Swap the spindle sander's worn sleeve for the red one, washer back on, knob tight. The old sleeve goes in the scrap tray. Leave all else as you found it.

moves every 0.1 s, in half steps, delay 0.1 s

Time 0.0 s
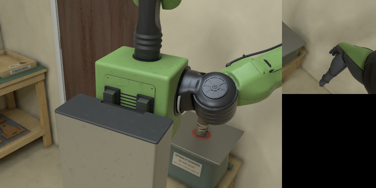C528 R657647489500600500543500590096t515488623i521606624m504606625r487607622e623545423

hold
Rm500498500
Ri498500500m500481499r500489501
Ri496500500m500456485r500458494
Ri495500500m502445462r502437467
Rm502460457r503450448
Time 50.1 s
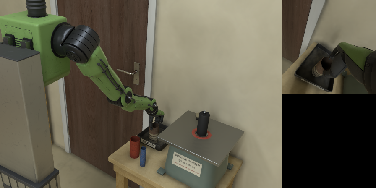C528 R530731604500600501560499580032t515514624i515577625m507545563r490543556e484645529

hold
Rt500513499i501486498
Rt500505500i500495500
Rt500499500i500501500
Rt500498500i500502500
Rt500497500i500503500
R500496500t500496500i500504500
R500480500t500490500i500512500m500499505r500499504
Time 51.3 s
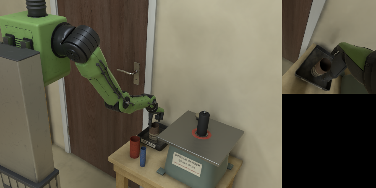C528 R527725600500600500559500580053t515500625i514593626m507544569r490540563e478653518

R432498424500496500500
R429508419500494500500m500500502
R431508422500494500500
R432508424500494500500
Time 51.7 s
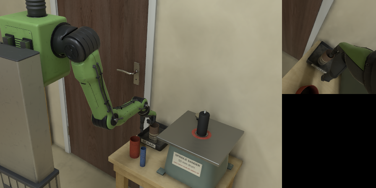C528 R514724585501600500557499582052t515501625i514593626m507543574r490540566e466660498

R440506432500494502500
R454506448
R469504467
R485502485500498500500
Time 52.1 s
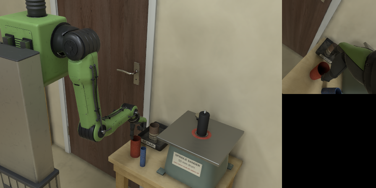C528 R503725572500600500554500584052t515501625i514593626m506544574r490540566e458661486

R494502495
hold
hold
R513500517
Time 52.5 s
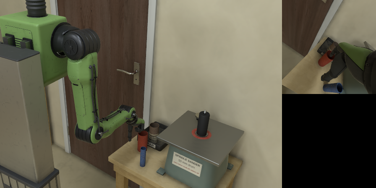C528 R502726571500600500553500585052t515501625i514593626m506544574r490540566e458661485

R527500534500502500500
R542498550500504500500
R547500556500506502500
R540498548
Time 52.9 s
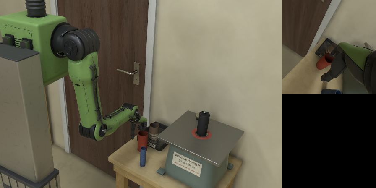C528 R508726578500600500555500584052t515501625i514593626m506544574r490540566e464661495

R527498533500502500500
R513498513
R506498505
hold
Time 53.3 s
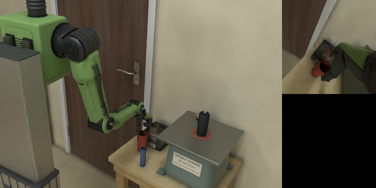C528 R513725584500600500556500583052t515501625i514593626m506544574r490540566e467660500

hold
R500516500t500503500i500497500
R500530498t500504500
R500534498t500504500i500496500
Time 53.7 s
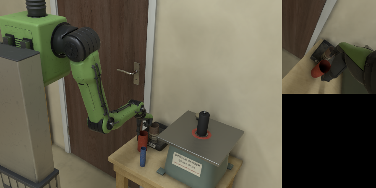C528 R513728584500600500556500583050t515502625i514591626m506544574r490540566e467660501

R502528500t500504500i500496500
R502518500t500504500
R500506500t500504500i500496500
Rt500504500i500496500
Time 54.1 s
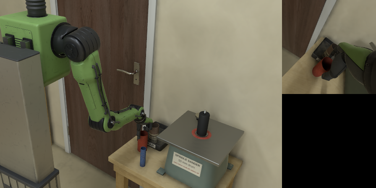C528 R513733584500600500556500583043t515507625i515587626m506544574r490540566e468659502

Rt500503500i500496500
Rt500503500i500496500
Rt500503500i500495500
Rt500503500i500495500
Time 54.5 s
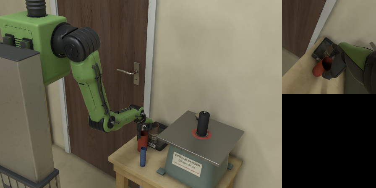C528 R513733584500600500556500583036t515511625i515582626m506544574r490540566e468660502

Rt500503500i500495500
Rt501501500i501497500
Rt501508499i501491499m500500498r500500498
Rt501515498i502485497m500500497r500500497
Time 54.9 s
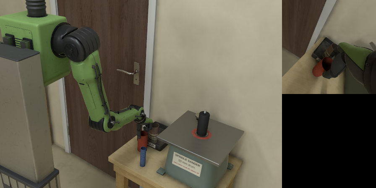C528 R513733584500600500556500583034t515512625i515579626m506544574r490540566e468660502

Rt501518498i502483497m500500497
Rt501519497i502482497m500500497r500500497
R500496500m500500497r500500497
R500476500m500500497
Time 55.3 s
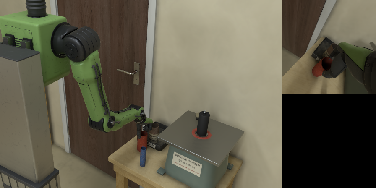C528 R513733584500600500556500583031t515514624i515577625m507544570r490541562e468660502

R500452500m500500497r500500497
R500422500500502500500
R500400500m500500497r500501497
R500388500500502500500
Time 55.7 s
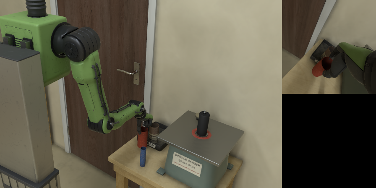C528 R513721584500600500557500582031t516514624i515577625m507544567r490541559e467660498

R500386502500504500500m500500497r500501498
R498386502
R500386502498504500500
R500386502t500517498m500501499r500501499
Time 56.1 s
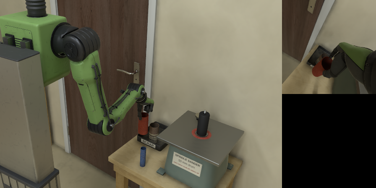C528 R513697584500600500559499581031t516515624i515577625m507544564r490542556e468660498

R502384502500504500500
R506386499500508502500
R515388493500512502500
R531394485498520500500
